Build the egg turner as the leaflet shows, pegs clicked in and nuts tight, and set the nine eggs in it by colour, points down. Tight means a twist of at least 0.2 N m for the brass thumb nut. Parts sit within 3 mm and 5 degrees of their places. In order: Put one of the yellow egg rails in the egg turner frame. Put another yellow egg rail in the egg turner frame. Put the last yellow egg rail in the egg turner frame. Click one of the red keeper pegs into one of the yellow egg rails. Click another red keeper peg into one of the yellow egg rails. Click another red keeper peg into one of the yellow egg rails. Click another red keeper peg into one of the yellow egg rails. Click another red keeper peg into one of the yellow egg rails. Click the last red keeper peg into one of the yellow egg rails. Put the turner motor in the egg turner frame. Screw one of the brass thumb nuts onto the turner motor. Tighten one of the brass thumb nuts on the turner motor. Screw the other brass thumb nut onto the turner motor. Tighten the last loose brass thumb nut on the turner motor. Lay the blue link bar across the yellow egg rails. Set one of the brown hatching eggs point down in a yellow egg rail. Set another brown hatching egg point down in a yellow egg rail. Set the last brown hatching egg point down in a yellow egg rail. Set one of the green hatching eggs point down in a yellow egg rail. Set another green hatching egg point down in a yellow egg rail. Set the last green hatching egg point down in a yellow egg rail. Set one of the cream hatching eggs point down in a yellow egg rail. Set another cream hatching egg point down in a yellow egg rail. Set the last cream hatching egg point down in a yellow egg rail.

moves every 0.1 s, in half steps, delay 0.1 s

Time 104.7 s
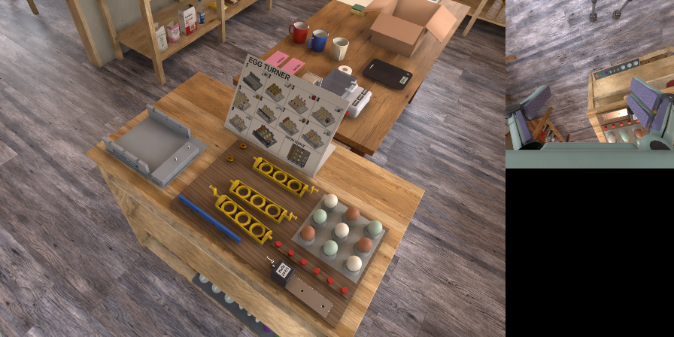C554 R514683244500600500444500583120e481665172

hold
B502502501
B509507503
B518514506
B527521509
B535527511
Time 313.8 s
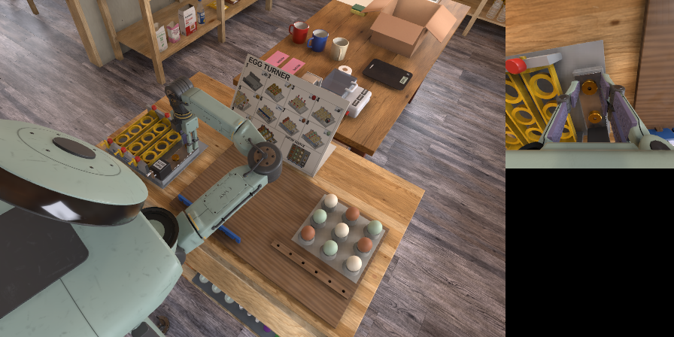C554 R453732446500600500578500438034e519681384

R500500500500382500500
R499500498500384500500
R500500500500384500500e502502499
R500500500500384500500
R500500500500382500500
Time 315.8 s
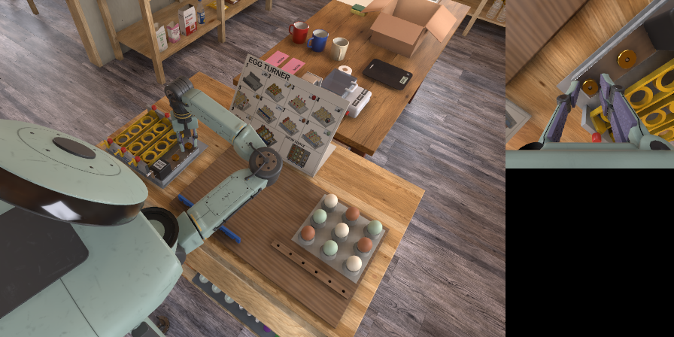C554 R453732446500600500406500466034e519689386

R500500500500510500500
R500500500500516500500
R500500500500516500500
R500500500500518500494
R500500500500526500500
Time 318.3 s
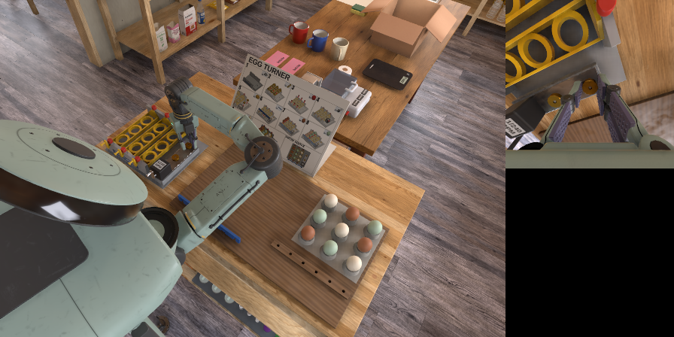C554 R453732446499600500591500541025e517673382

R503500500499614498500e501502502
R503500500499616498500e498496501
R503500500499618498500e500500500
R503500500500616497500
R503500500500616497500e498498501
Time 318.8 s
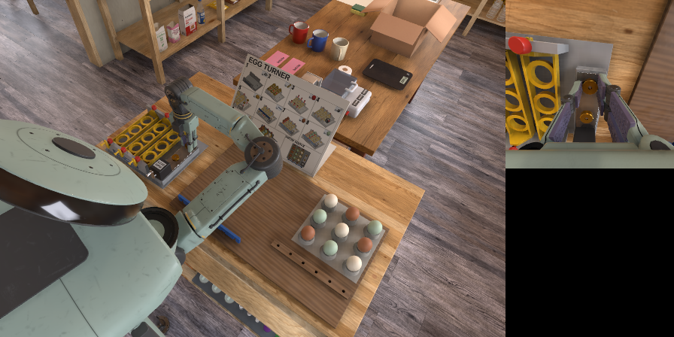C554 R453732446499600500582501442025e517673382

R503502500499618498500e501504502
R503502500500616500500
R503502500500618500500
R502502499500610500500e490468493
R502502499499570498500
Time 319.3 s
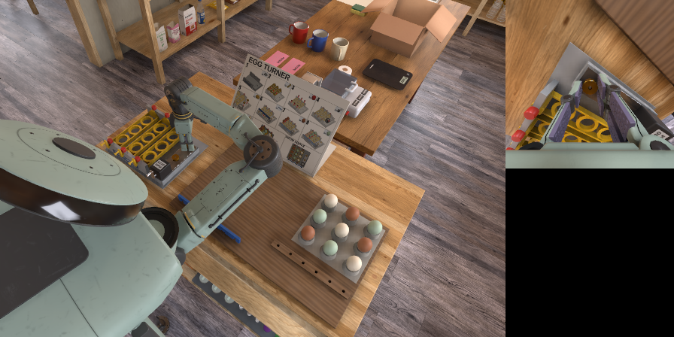C554 R453733446500600500491500400025e517670381

R502500499499528498500
hold
hold
R502500499500480500515
R502500499500458500509
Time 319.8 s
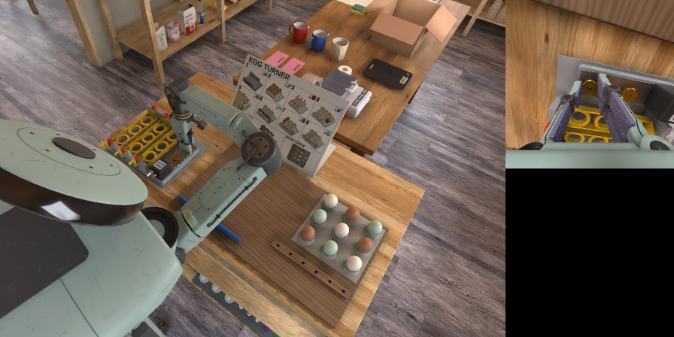C554 R453733446500600500460500408025e516667381

R500500500500426500500
R498502501500400500500
R498502501500386500500e510540510
R500500500500384500500
R500500500500382500500
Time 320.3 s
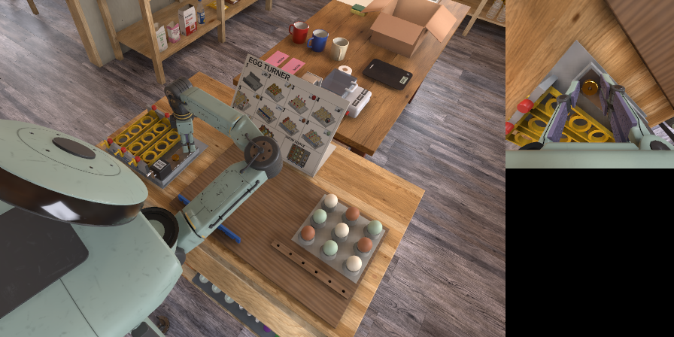C554 R453733446500600500528500404034e517674382

R500500500500386500500
R500500500500384500500
R500500500500384500500
R500502500500384500500
R500500500500384500500e503532510
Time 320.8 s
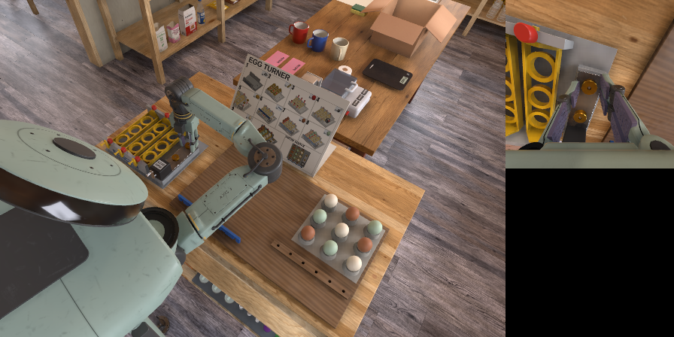C554 R453733446500600500597500476034e519681384

R500500500500386500500
R500500500500382500500
R500500500500384500500e499490498
R500500500500384500500
R500500500500384500500
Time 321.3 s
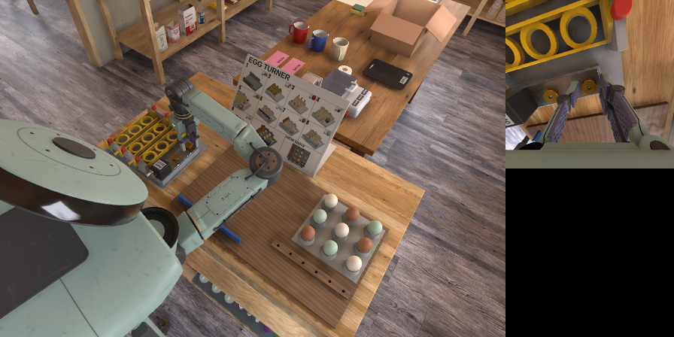C554 R453733446499600500570501571034e519686385

R498500501500386500500e498498501
R500500500500384500500e499488498
R502500499500384500500
R500500500500386500500
R500500500500384500500e499492498
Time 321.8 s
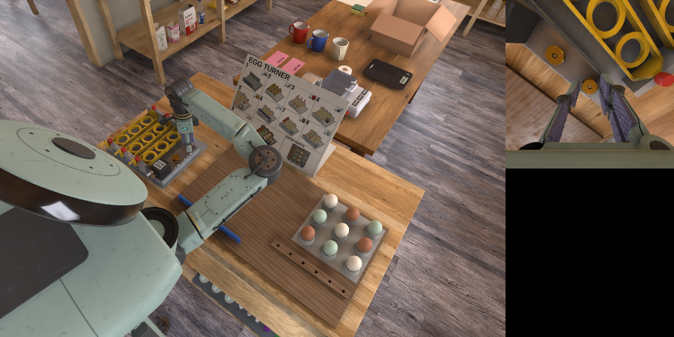C554 R453733446500600500473500596034e519686385

R499500498500382500500
R502500499500386500500
R498500501500386500500e501508504
R500502500500388500500e499482496
R500500500500412500500
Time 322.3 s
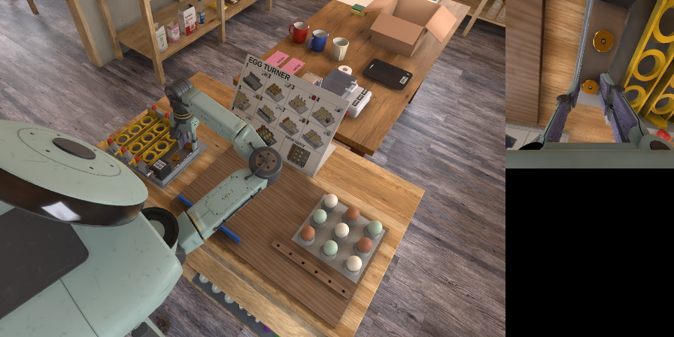C554 R453733446500600500404500527034e519687386

R502500499500444500500
R500500500500458500500
R498500501500462500500
R498498501500462500500
R500500500500466500466
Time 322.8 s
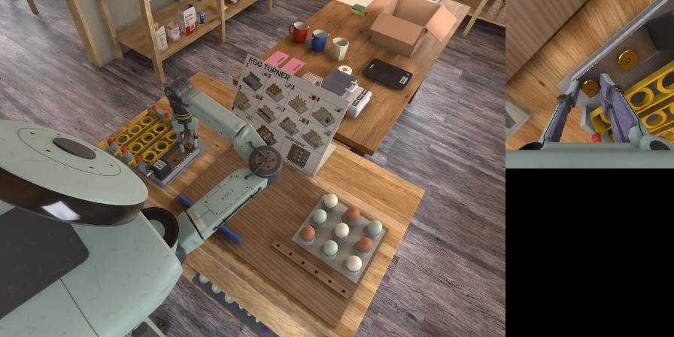C554 R453733446500600500404500470034e519686386

R502500499500484500500
R500500500500502500500
R500500500500514500500
R501500502500516500500
R501500502500516500500
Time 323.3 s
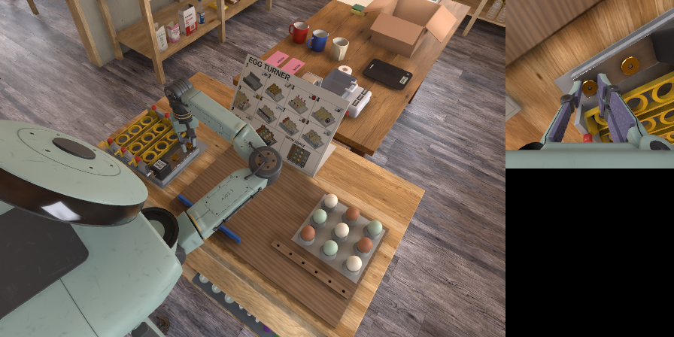C554 R453733446500600500408500461026e519687386

R501500502500518500500
R501500502500526500500
R501500502500532500500
R501500502500538500500
R501500502500538500500
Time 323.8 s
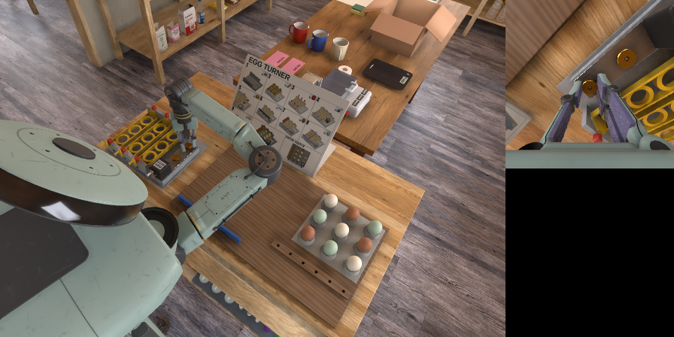C554 R453733446500600500402500480025e519686385

R501500502500538500500
R501500502500544500500
R501500502500570500500
R501500502500598500500
R501500502500612500500
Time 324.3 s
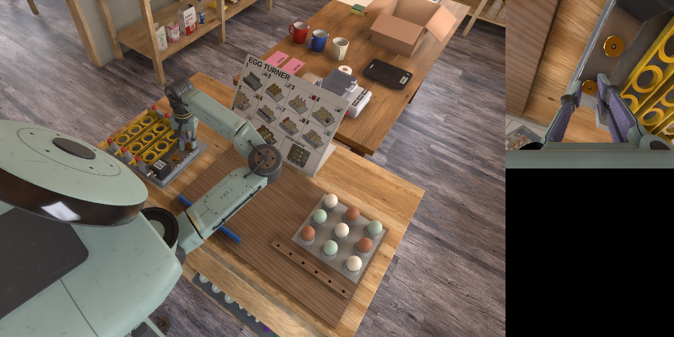C554 R453733446500600500402500522025e519683385

R501500502500614500500
R501500502499614498500
R501500502499616498500
R501500502499616498500
R501500502502616499500
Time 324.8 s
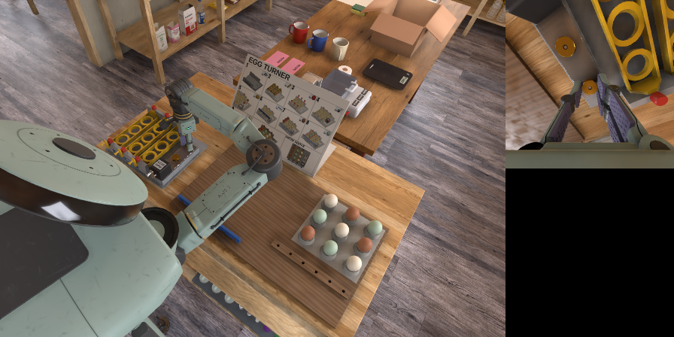C554 R453733446499600499465500594025e518676383

R501500502502616499500e499492498
R501500502499612498500
R501500502500592500500
R501500502500570500500e500500500
R501500502500560500500e505518504
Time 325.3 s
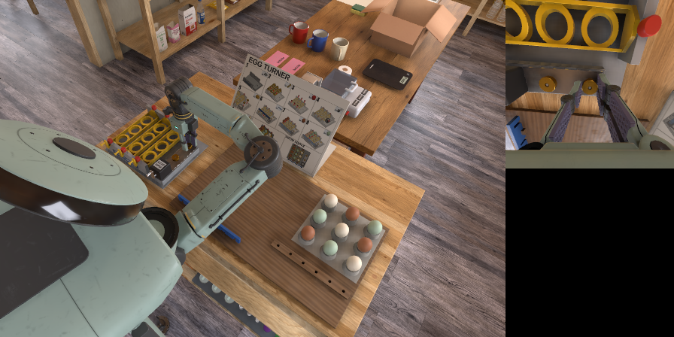C554 R453733446499600500557501582025e517671382

R501500502500556500500
R501500502500556500500
R503500500500554500500
R503500500500556500500e500496500
R503500500500556500500e504518505
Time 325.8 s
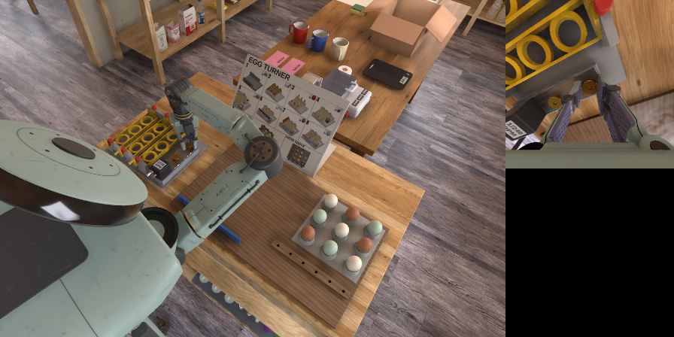C554 R453733446499600500590501544025e517671381

R501500502500556500500
R501500502500554500500
R503500500500542500500e497492500
R500500500500484500500
hold
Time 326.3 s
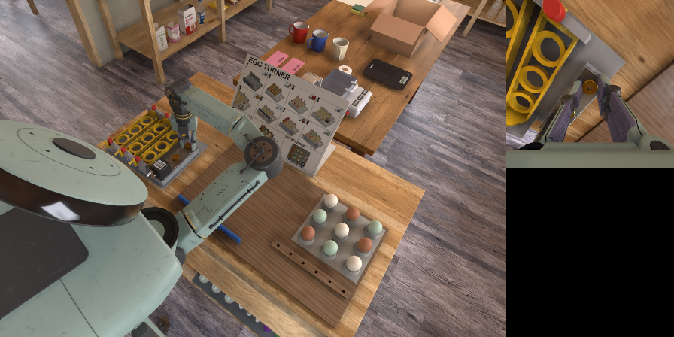C554 R453733446499600500600501501025e517672382

hold
hold
hold
R500496500500512500500
R500496500500526500500
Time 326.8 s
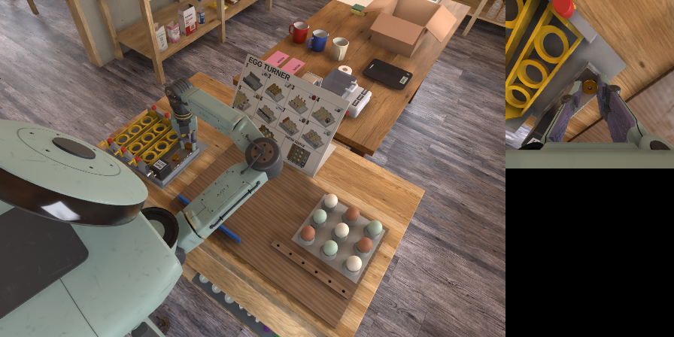C554 R453733446499600500599501513025e518674382

R500496500500534500500
R500496500500536500500e500500500
R500496500500538500500e502514503
R500496497500534500500
R499496498500522500500
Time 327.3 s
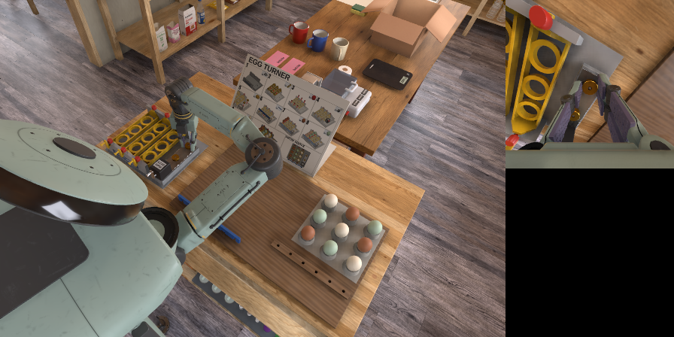C554 R453733446499600500599501484025e518674382

R500496500500510500500
hold
hold
R500500500500500500500
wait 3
R500500500500500500515
R500500500500500500509
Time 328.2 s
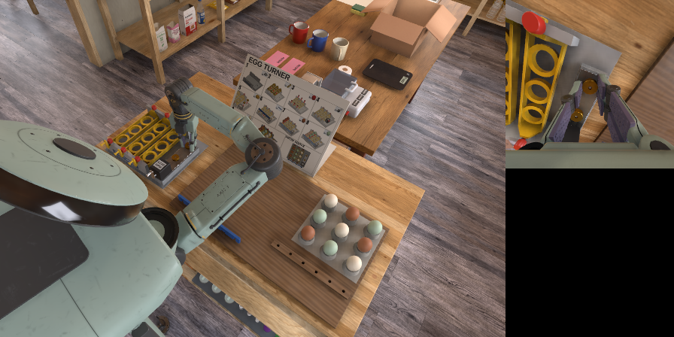C554 R453733446499600500598501478025e518674382

hold
hold
R500498500
R500476500
R500448497
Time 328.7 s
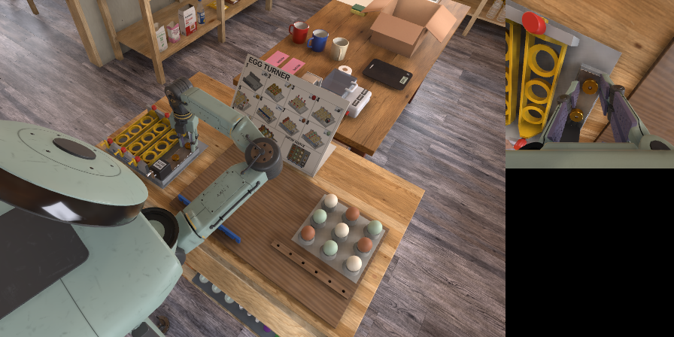C554 R453733446499600500598501478034e518674382

R506428478500496500500
R516428454500490500489
R522440429500474500500
R527458411500454500500
R530474402499442498500
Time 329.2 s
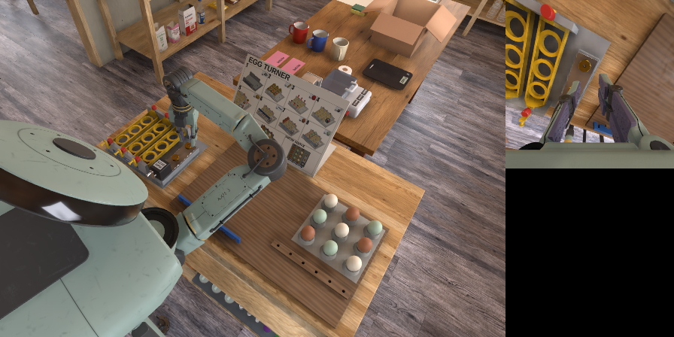C554 R456717437499600501599501487027e520667374

R533480399499438498500e546530434
R531486400497440500500
R531488400497440500500e540528426
R532488398497438500500e532510412
R532488398499438498500e524496398
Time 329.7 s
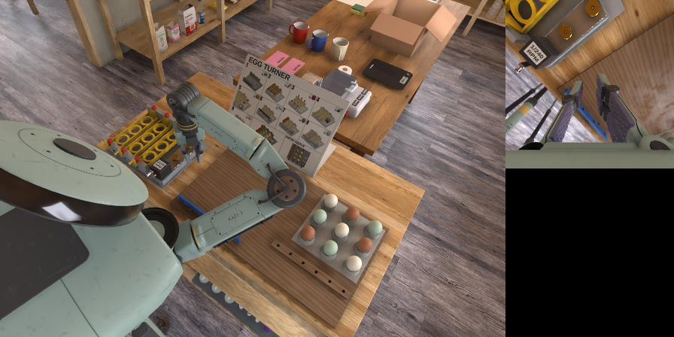C554 R463711412500600501592500538023e532673356

R532488398497440500500e519500394
R532488398497442500500e511496383
R529490407497458500500e502494384
R526490417497476500500e494494390
R521492430e488494402
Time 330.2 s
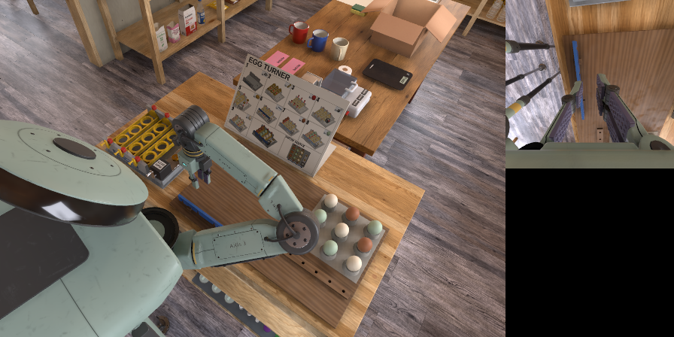C554 R471708386500600502563499577023e536673327

R515494449497496500500e488496429
R507498472e494500465
hold
R502500499498500501500
hold
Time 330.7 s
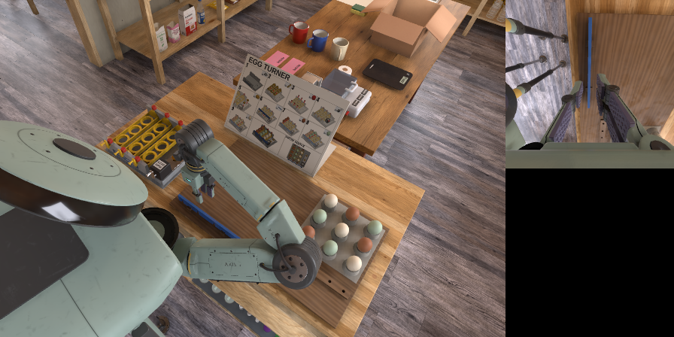C554 R475707375500600501559499581023e534673311

R500500500
R500508500
R500520500e500518500
R500536500e500534500
R500548500e500544500
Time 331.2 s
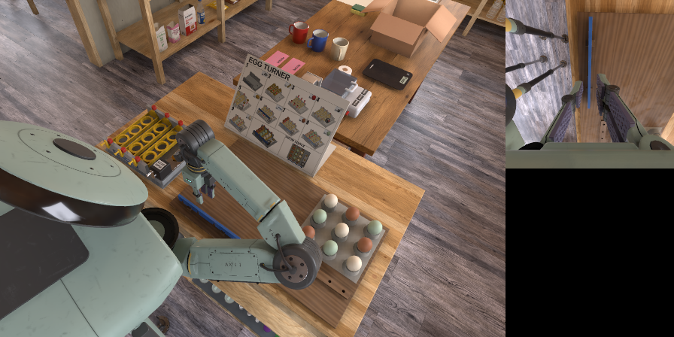C554 R475709375500600500559500581023e534674311

R500550500e502544499
R500542500e500540500
R500536500e500538500
R500536500e500538500
R500538500e500538500
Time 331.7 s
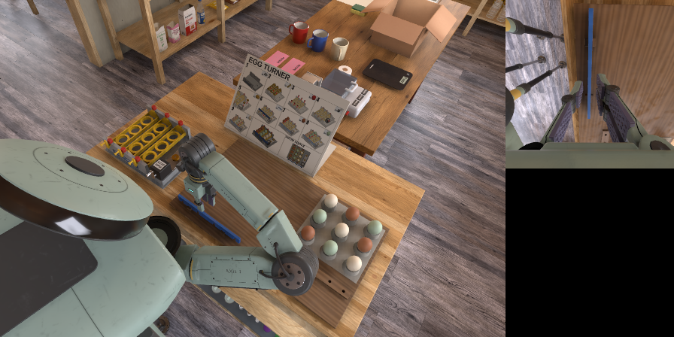C554 R475720375500600500559500581023e534685311

R500536500e500536500
R500536500e500536500
R500532500e498534501
R500524500e497532500
hold
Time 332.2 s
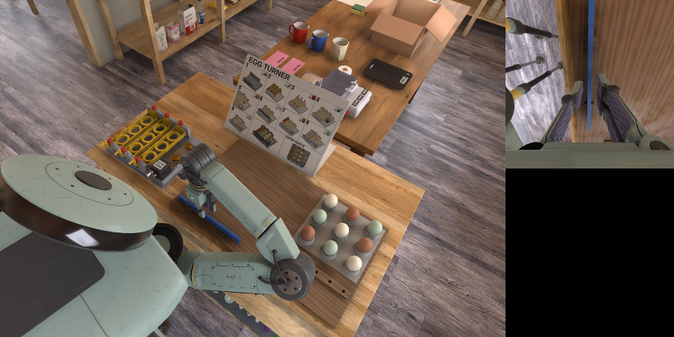C554 R475729375500600500559500581023e534695311

hold
hold
hold
hold
hold
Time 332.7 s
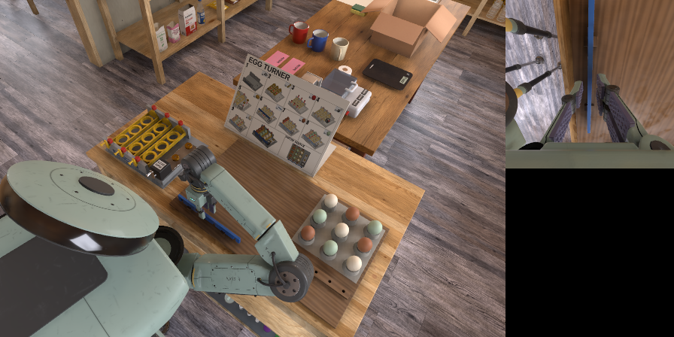C554 R475731375500600500559500581023e534697311

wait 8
R500496500
hold
hold
hold
R502520499500502500500
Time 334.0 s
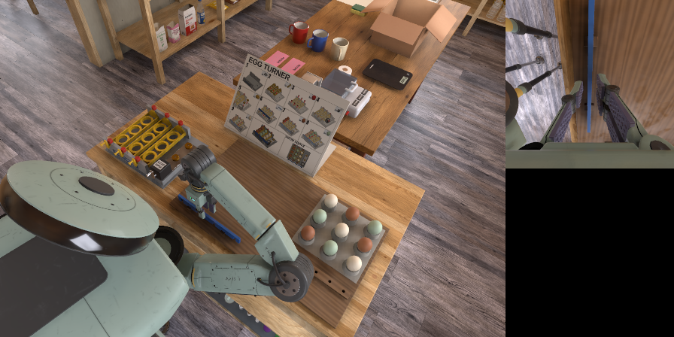C554 R475730375500600500559500581023e534696311

R503538498
R503542498500502500500
R502532499
R500518500
hold
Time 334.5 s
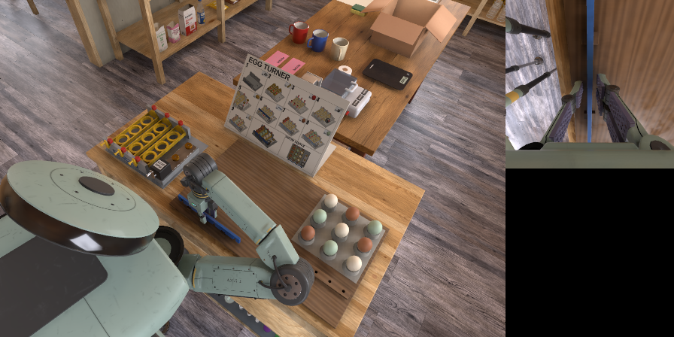C554 R475738374500600500560500580023e535700310

hold
R500500500500500500477
hold
hold
hold
hold
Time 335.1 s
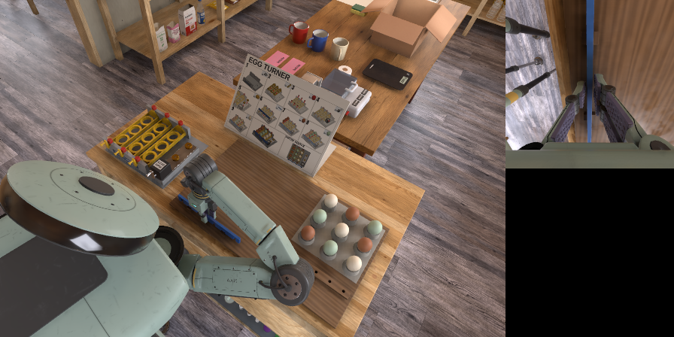C554 R475738374500600500560500580011e535701310

hold
hold
hold
hold
hold
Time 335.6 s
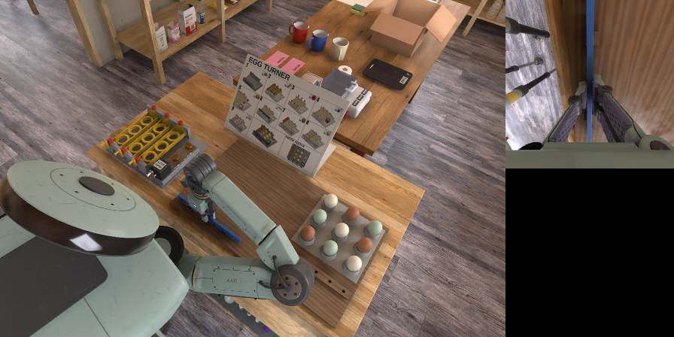C554 R475738374500600500560500580007e535701310

R500482500
R498462501
R492434506
R482416513
R462414526
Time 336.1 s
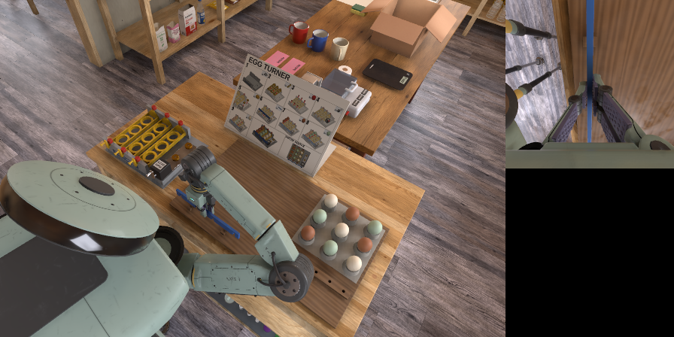C554 R474728375500600501560500580007e534697311

R441428538
R425450550
R415468557500498500500e472444610
R412484559e481480640
R409494562501498502500e479502657
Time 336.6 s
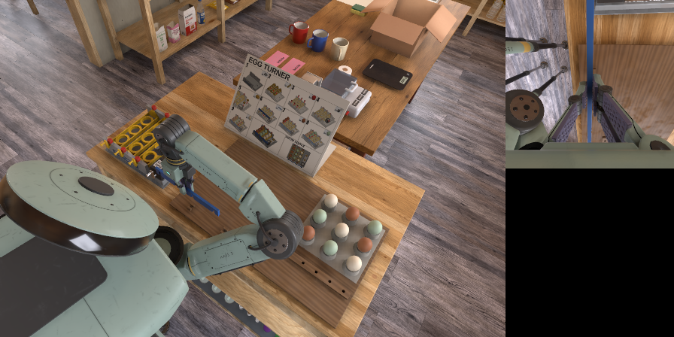C554 R457714386501600500560500580007e526678330

R408500560501498502500e467512658
R409502559e455514649
R410502561501498502500e443514636
R407502563e433512621
R409502562e427518613
